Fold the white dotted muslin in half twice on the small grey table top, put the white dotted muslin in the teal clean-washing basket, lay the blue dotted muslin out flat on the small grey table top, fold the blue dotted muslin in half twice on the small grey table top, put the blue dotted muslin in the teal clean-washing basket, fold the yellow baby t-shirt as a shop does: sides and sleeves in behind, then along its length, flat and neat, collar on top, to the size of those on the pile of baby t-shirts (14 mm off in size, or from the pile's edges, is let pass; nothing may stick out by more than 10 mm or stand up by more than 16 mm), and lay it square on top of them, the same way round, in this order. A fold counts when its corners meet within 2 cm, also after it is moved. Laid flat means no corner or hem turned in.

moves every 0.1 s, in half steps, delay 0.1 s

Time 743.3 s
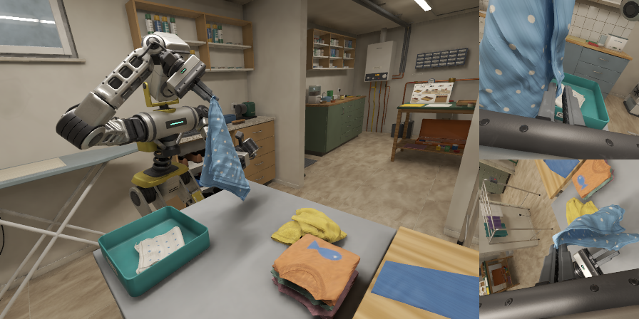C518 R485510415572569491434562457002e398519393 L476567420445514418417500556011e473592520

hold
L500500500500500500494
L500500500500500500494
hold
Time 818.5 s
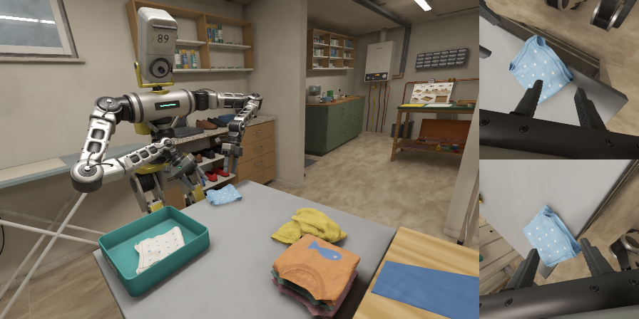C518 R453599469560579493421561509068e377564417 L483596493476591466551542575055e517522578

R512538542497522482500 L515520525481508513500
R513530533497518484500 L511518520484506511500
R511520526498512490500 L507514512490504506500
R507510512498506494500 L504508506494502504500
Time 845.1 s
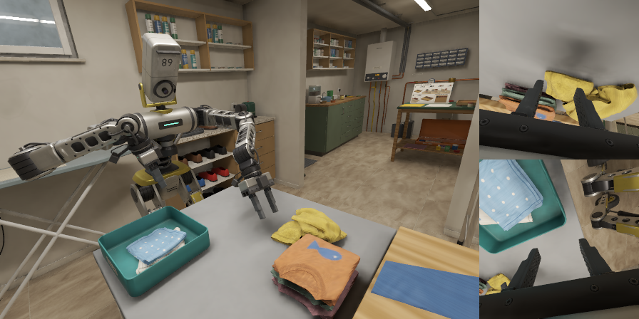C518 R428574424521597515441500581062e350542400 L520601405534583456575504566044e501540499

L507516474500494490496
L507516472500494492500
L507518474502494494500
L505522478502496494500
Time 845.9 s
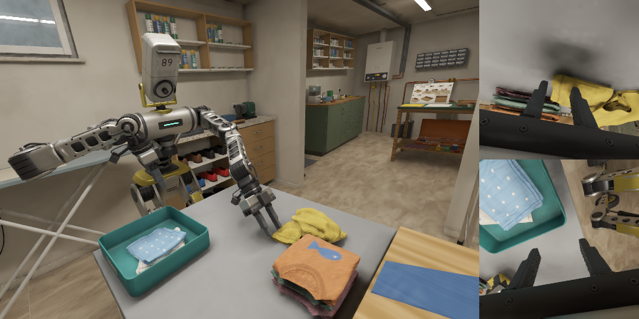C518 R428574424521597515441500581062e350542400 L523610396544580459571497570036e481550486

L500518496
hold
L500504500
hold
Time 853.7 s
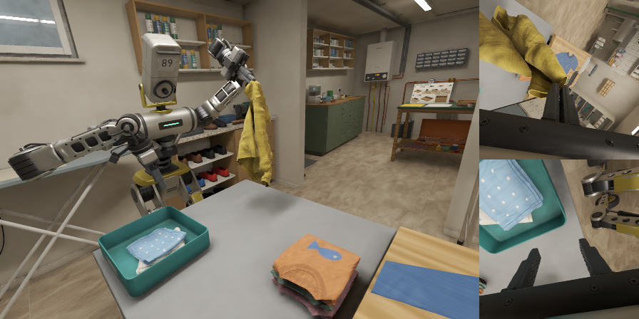C518 R428574424521597515441500581062e350542400 L514497459557561445558423475003e507490552

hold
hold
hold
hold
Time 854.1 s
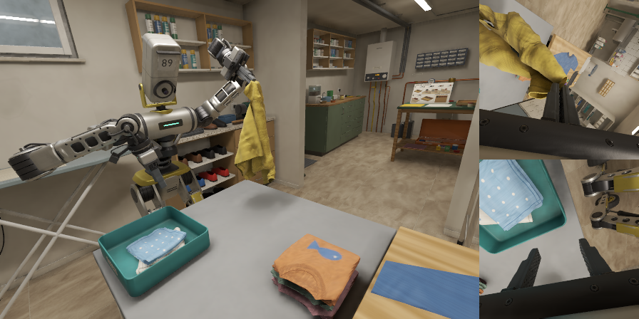C518 R428574424521597515441500581062e350542400 L514497459557561445558423475003e507490552

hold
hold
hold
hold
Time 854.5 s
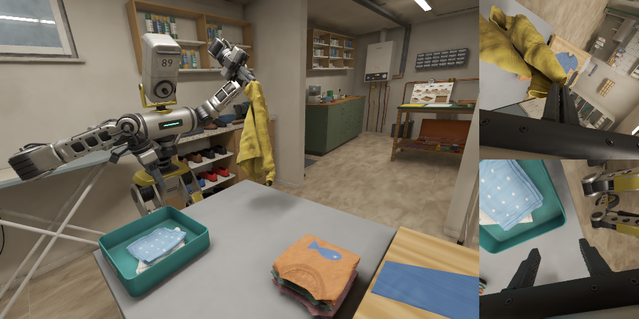C518 R428574424521597515441500581062e350542400 L514497459557561445558423475003e507490552

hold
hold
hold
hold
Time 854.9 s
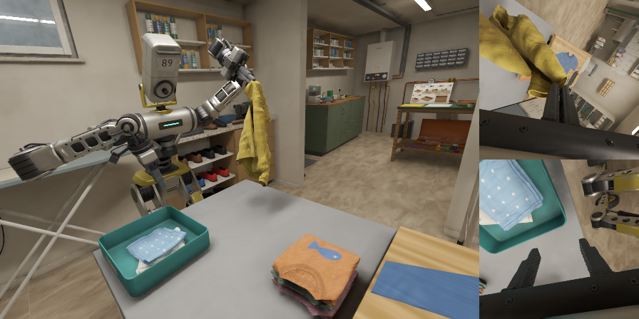C518 R428574424521597515441500581062e350542400 L514497459557561445558423475003e507490552

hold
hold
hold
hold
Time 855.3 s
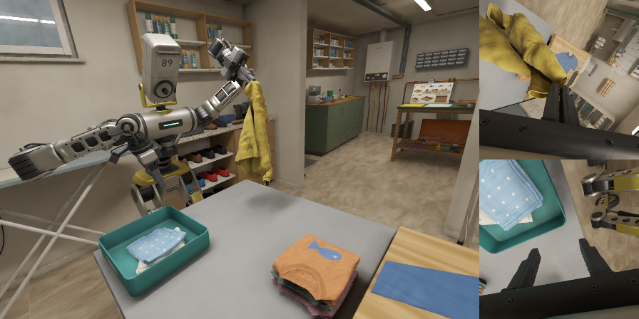C518 R428574424521597515441500581062e350542400 L514497459557561445558423475003e507490552

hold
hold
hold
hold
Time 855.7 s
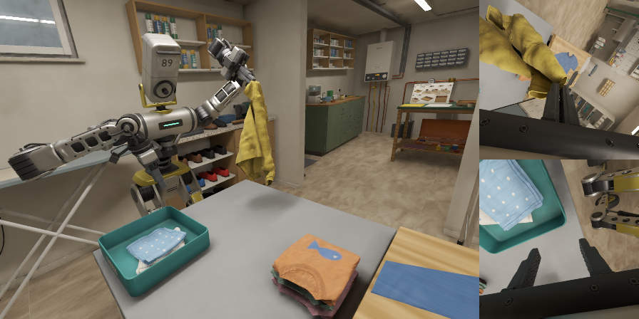C518 R428574424521597515441500581062e350542400 L514497459557561445558423475003e507490552

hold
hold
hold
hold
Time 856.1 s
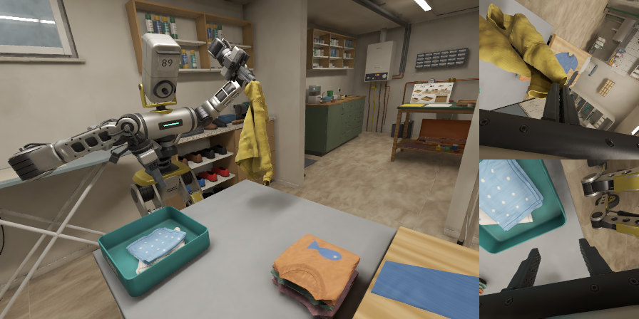C518 R428574424521597515441500581062e350542400 L514497459557561445558423475003e507490552

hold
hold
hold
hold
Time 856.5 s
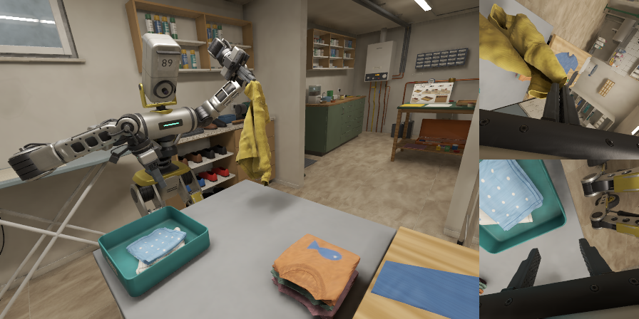C518 R428574424521597515441500581062e350542400 L514497459557561445558423475003e507490552

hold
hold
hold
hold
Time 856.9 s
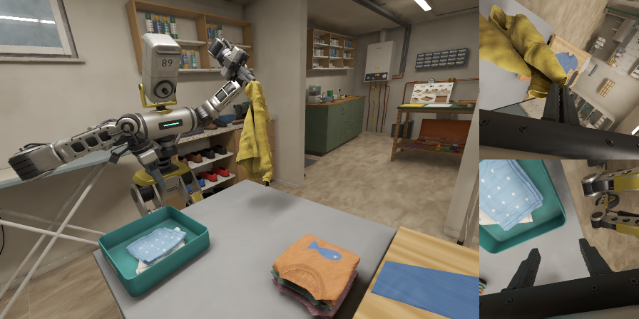C518 R428574424521597515441500581062e350542400 L514497459557561445558423475003e507490552

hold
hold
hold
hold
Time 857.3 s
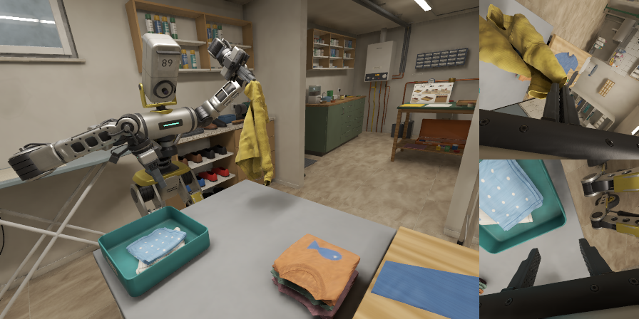C518 R428574424521597515441500581062e350542400 L514497459557561445558423475003e507490552

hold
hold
R510496506504502494500
R523490513508502490500
R535484518511504483500
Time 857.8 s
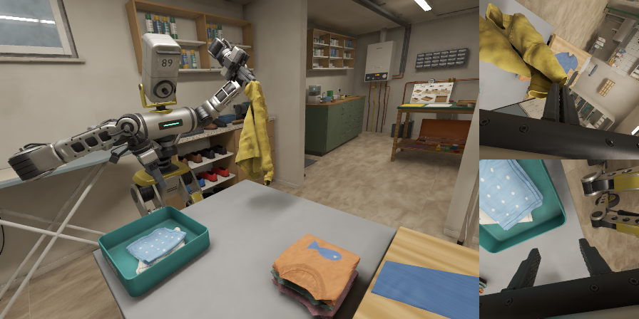C518 R430574425524596517442500582062e350542400 L514497459557561445558423475003e507490552

R545480522513506479500
R549478526515508477500
R551476528517508475500
R553476530517508475500
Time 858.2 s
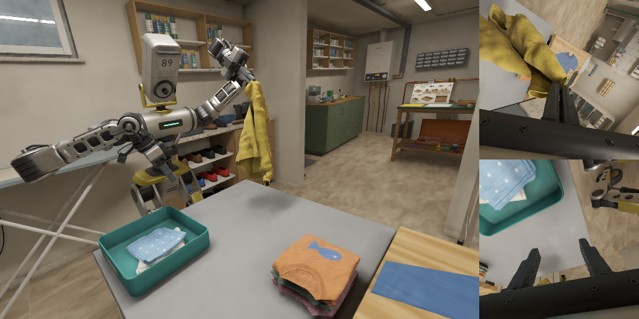C518 R439569430539589524446500584062e352544400 L514497459558561445558423475003e507490552

R555474532515508475500
R555474532515508473500
R555472532515508473500e516508497
R555472530515508473500
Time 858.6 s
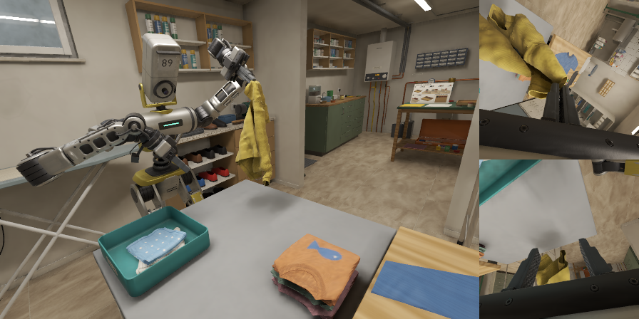C518 R451564437556577531451500587062e356546399 L514497459557561445558423475003e507490552

R555470532515508473500
R551472532513508475500
R549474530511508475500
R541478524509506480500
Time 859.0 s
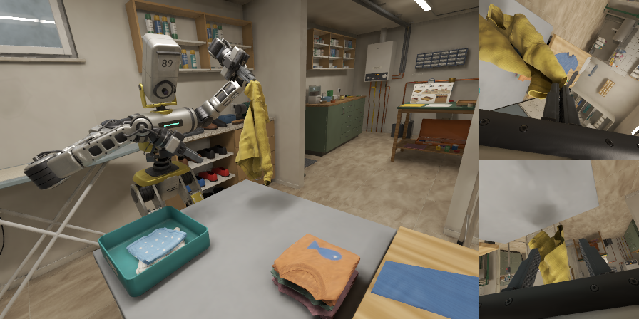C518 R463558443571561534456500590062e362550399 L514497459558561445558423475003e507490552

R529484519507504486500
R514490509504502492500
hold
R500500500
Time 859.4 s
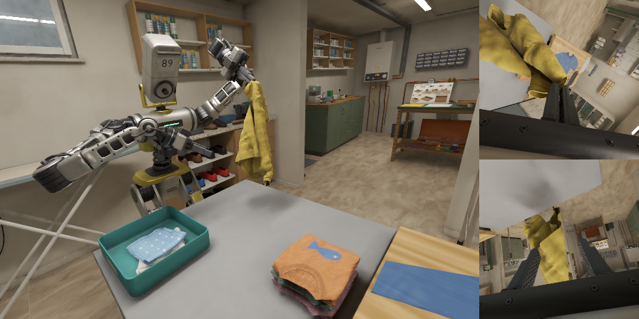C518 R468555446577553535459500591062e365551399 L514497459557561445558423475003e507490552

hold
hold
R500502498 L498500500502506498500
R500502494502498498497 L498500498504514496500
R498502492502494496500 L498502498506520496500
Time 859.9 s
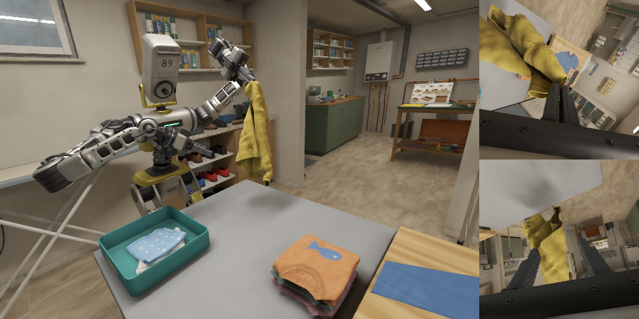C518 R468555446577552535458500591059e364552399 L514497459556561443556422471003e508490552

R498502490504492494500 L496502498506526496500
R498504490504492494500 L496500500508528494500
R498504490504492496500 L496500498508530492500
R498504490502492496500 L496502498508530494500
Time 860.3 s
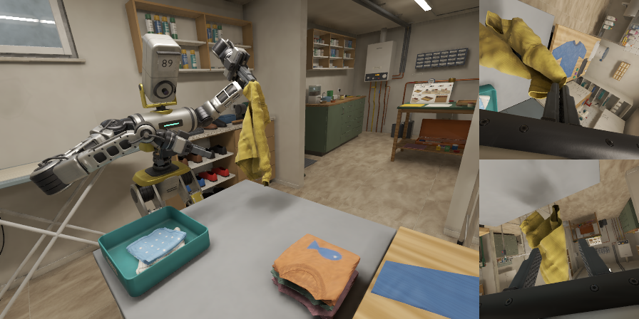C518 R468556444577548542452500588059e361553400 L513498459545562435543422455003e510494555

R497502488502492494500 L496502498508530494500
R498502490504492494500 L496500498508530494500e507510514
R500502490504492494497 L494502496508532492500
R500504490504492496497 L496502498506532492500
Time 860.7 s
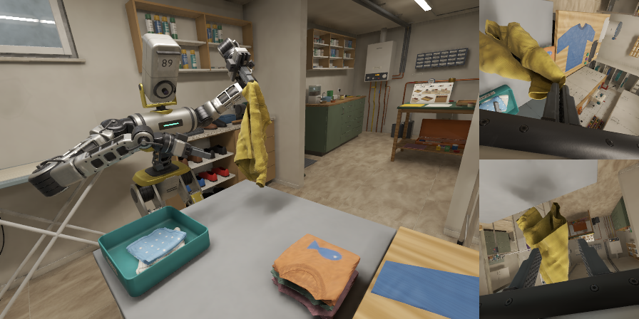C518 R467556442576544547448500585056e359555401 L512498458534563431529423444003e512497557

R500504490504492496500 L498502498506530494500
R500502492504492496500 L496500498508530494500
R502504492504490496500 L496500496508530492500
R502504492502490494500 L496502496506530492500
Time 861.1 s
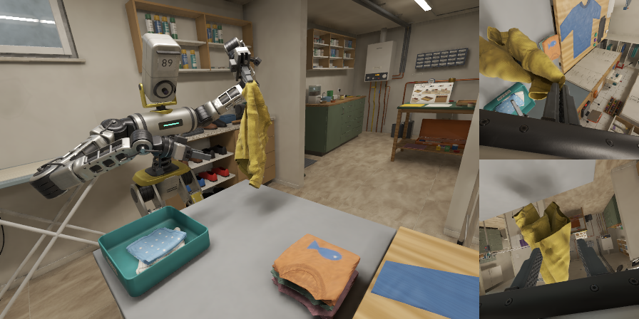C518 R467557440574540553442500581056e359557401 L511498458522565427511424435003e514500557

R504502492504492494500 L496502498506530492500
R504502492504492496500 L496502498506532492500
R504502492504490496497 L498502496506532492500
R504502494504490496500 L498504496504530492500
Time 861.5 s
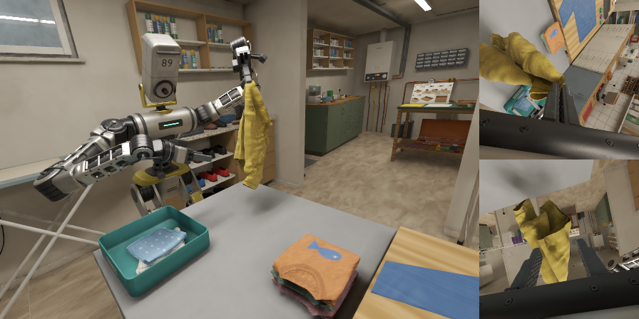C518 R468557438572536559437500577053e360560402 L510499457508567426491427432003e515502556

R504502494504492496500 L496502496504530490500e502504494
R504502494502492496500 L496500496502530490500
R504502492502492496500 L496500496502530490500
R506502492504492498500 L498502496502532490500
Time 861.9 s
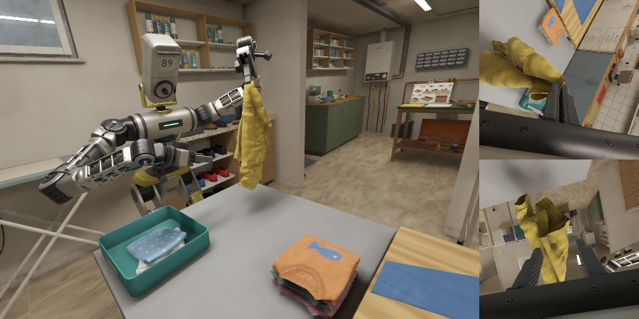C518 R469558436569533564432501573053e362563403 L510499456497568427471429435003e516504554

R506502494504492498500 L498502496500532490500
R506502494504492496500e512502499 L496502496500530490500
R506502492504492496500 L496502498500530490500
R506500494504492498500 L496500498498530490500
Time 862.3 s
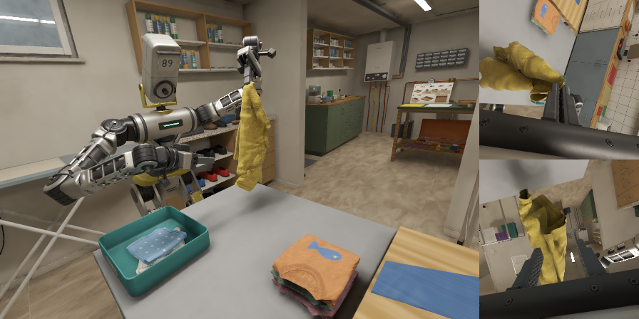C518 R470558435565529570427500568053e365564403 L509499456484569429450432446003e517506551

R506500494502492498500 L498502496498530492500
R506500494502494498500 L498502496498532492500e501502486
R506502494504494498497 L498502496498532490500
R506502494504494498500 L498500498498528490500
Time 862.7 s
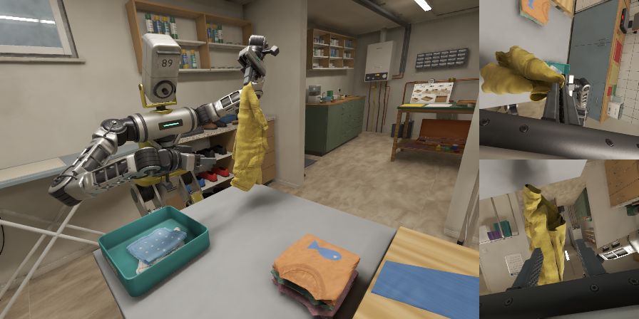C518 R471558433563526573424500565050e369565403 L508499455473569432437435459003e517507548

R506502494502494498500 L498502498498526490500
R504500496502494498500 L498500498498522492500
R504500496 L498500500498518496500
R502500498500498500500 L498500500498510498500
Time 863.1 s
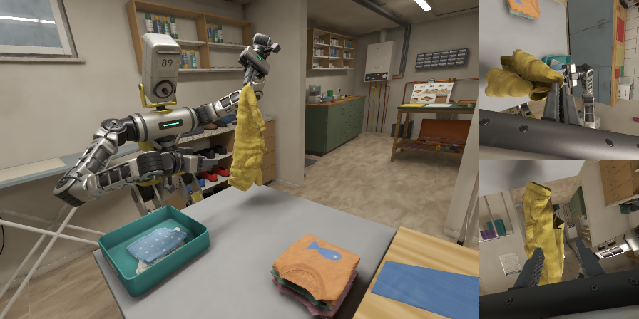C518 R472559432560524576421500562050e371566404 L508500455466569436427438472003e517508544

hold
hold
hold
hold
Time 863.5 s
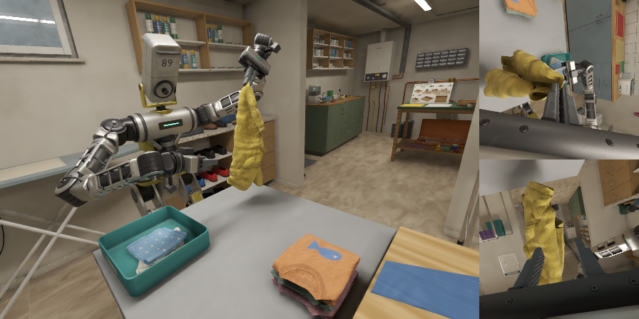C518 R472559432560525576421500561050e372566403 L508500455466569436427438472003e517508544

hold
hold
hold
hold
